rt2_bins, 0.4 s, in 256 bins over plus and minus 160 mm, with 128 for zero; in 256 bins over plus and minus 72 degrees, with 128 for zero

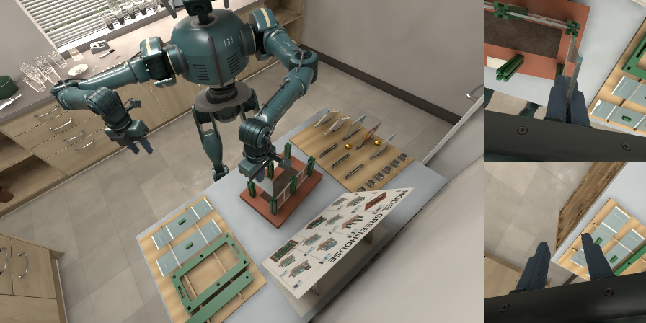R 369 -328 1093, 1 1 -100, 34 94 1, 40. L 568 26 1031, 0 0 -100, 52 -85 0, 2. Base. Camera 930 -43 1641, -59 4 -81, 25 96 -13

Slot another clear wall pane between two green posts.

0 128 128 128 128 128 128 161 128 128 110 128 128 128 254 128 128 128
